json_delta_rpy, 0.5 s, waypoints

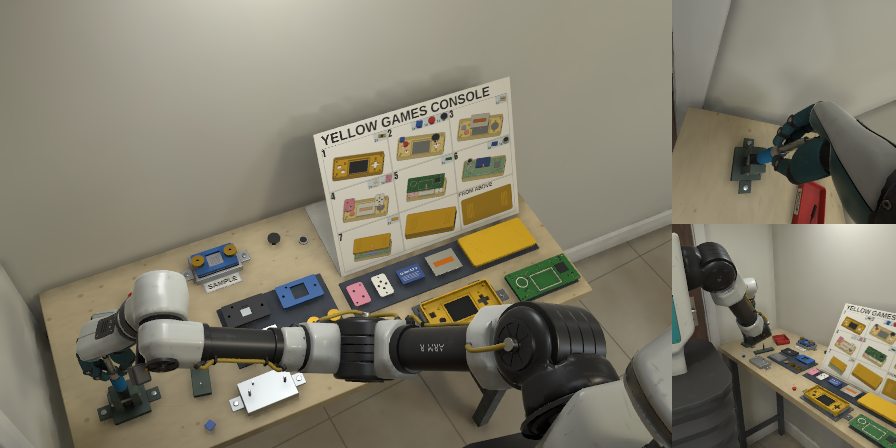R 562 -429 938, 0 0 -100, 98 -21 0, 9, tips 15 35 124, 24 60 125, 6 58 126, -10 40 60, -21 40 54. Base. Camera 361 111 1993, -16 -57 -80, -97 22 4

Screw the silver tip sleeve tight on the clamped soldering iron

{"arm": {"position": {"x": 0.4, "y": 1.9, "z": 0.0}, "rotation": {"roll": -0.1, "pitch": 0.2, "yaw": -59.0}, "grip": 0.00, "thumb": {"thumb_x": 1.9, "thumb_y": 14.2, "thumb_z": -4.8}, "index": {"index_x": -1.5, "index_y": -6.9, "index_z": -2.4}, "middle": {"middle_x": -0.6, "middle_y": -8.4, "middle_z": -3.6}, "ring": {"ring_x": 0.0, "ring_y": 1.3, "ring_z": -3.2}, "little": {"little_x": -0.2, "little_y": 1.7, "little_z": -3.4}}, "base": {"forward": 0.2, "left": -0.3, "turn_left": 0.0}}
